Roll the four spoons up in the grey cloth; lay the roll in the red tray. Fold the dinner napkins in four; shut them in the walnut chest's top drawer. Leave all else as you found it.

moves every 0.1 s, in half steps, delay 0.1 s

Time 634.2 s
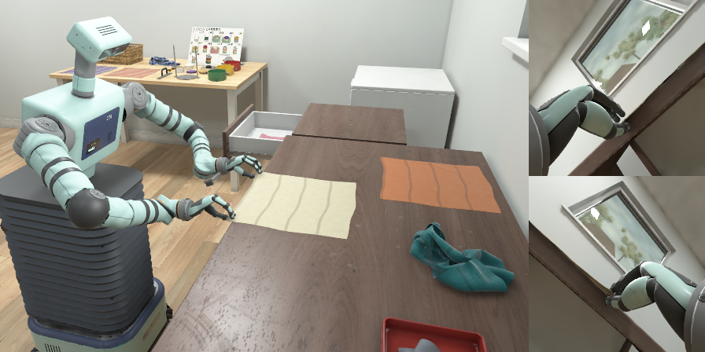C526 R477654512585548479546412488000t513530605i518542606m503544606e398620465 L495654585585547479454588511009t513474605i517452605m504452605e426646669

Rt500509499m500494499 L498492499t499495500i500505500m500505500
Rt500509497m501497498 Lt500495500i500505500m500505500
Rt501515495i498492497m501494497 Lt500495500i500506499m500505500
Rt502520492i497488495m501493496 Lt500495500i500506499m500505500
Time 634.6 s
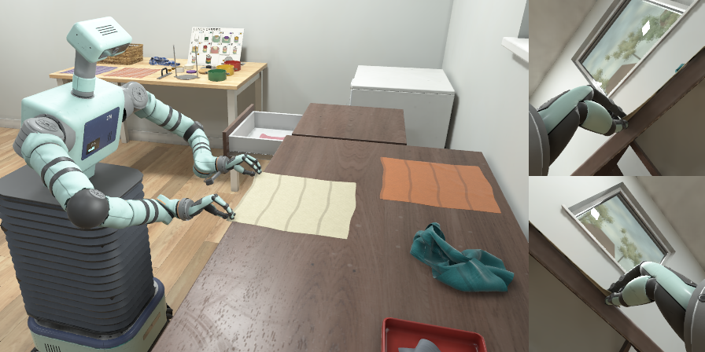C526 R477653512586547479546412489000t513531606i519543606m503542606e397620464 L495653585585547479454588511000t513469605i518456606m504458606e426646669

Lt500493499
Lt500494499i500503499m500503499
Lt501489496i499507497m500504497
Lt501484494i499511496m501506496
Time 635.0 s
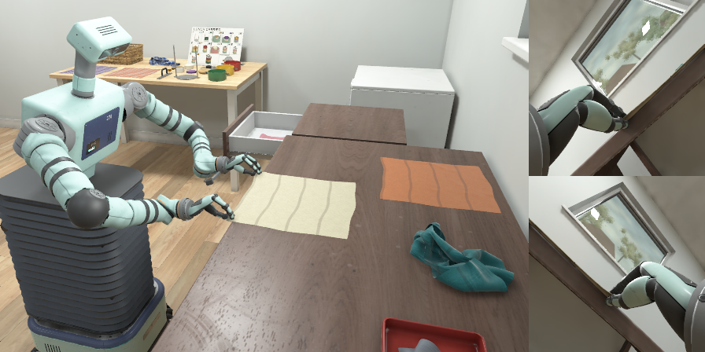C526 R477653512586547479546412489000t511531606i514541605m503542606e397620464 L495653585585547479454588511000t513468606i518457606m503460607e426646669

Lt501483493i498512495m501507496
Lt501484494
hold
hold
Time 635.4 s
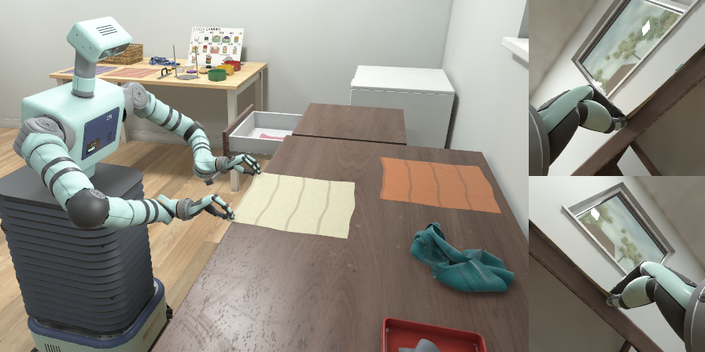C526 R477653512586547479546412489000t511531606i514541605m503542606e397620464 L495653585585547479454588511000t512466605i515458605m504462605e426646669

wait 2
R500492500e505490503 L499492502
R500486500501500503500 L497484501501500503500
R497476501502500505500 L497476501502500505500
R497470501502500508500 L498470499503500506500
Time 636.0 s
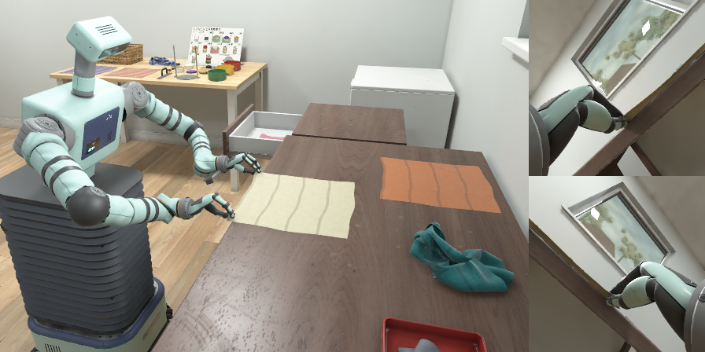C526 R477652512585548479546412489000t511531606i514541605m503542606e398618464 L495652585585548479453588511000t513466605i514458605m504462605e426645669

R498460504502500508500 L499460497502500508500
R500452504503500511500e504462493 L498452499502500513500e520476501
R500446504504500514500e506456494 L499446502502500513500e523468503
R498444508502502513500e505458496 L500442504502502513500
